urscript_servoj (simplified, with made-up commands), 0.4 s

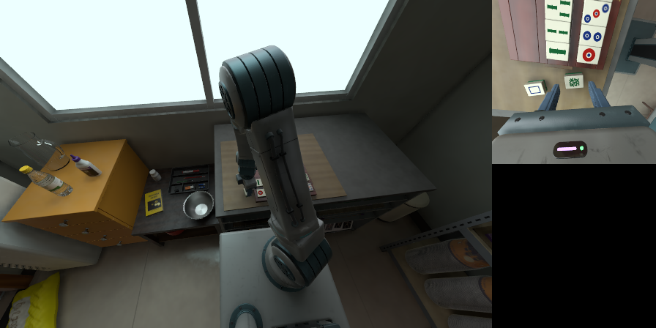R joints -33 27 -17 139 28 17 67, 373 97 57, 0 0 -100, -98 -22 0, 56. Torso joints 532. Base. Camera -2 142 736, 61 -7 -79, -11 -99 0
servoj([-0.5697, 0.4676, -0.3050, 2.4245, 0.4905, 0.3043, 1.1741])
rq_move(125)
set_torso([0.532])
set_base([0.000, 0.000, 0.0000])

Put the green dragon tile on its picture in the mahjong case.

servoj([-0.5193, 0.5040, -0.2527, 2.4279, 0.5238, 0.2591, 1.1374])
set_base([0.000, 0.000, -0.0001])
